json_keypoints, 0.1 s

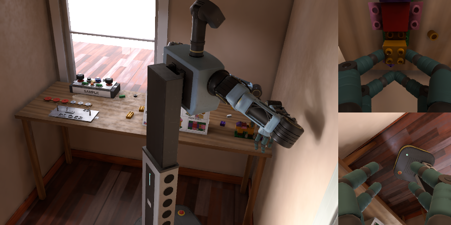R 333 -252 1001, 0 0 -100, -95 -32 0, 46, tips 19 -31 131, 19 31 131, -19 31 131, -19 -30 131. L 572 47 898, 11 -12 -99, 64 77 -2, 24, tips 19 20 130, 19 -20 130, -19 -5 126, -19 5 126. Base. Camera -703 -1118 1904, 43 75 -50, 88 -47 5
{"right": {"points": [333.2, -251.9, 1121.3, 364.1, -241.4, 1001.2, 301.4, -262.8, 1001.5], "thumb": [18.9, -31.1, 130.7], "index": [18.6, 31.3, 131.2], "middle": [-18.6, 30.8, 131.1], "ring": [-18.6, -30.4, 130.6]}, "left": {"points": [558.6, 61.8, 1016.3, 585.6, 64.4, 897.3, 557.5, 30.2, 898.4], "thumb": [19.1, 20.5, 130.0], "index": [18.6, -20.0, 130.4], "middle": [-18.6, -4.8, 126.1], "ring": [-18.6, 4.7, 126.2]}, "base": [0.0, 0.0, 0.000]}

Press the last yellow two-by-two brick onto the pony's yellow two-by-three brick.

{"right": {"points": [333.1, -251.7, 1121.3, 363.9, -241.5, 1001.2, 301.6, -262.9, 1001.4], "thumb": [18.8, -31.5, 130.7], "index": [18.6, 31.6, 131.1], "middle": [-18.6, 30.4, 130.7], "ring": [-18.6, -30.0, 130.6]}, "left": {"points": [558.7, 61.6, 1009.6, 581.1, 58.6, 890.8, 562.3, 35.7, 891.5], "thumb": [18.5, -9.5, 115.4], "index": [18.6, 25.9, 97.4], "middle": [-18.6, 23.9, 103.7], "ring": [-18.6, -24.0, 103.8]}, "base": [0.0, 0.1, 0.000]}
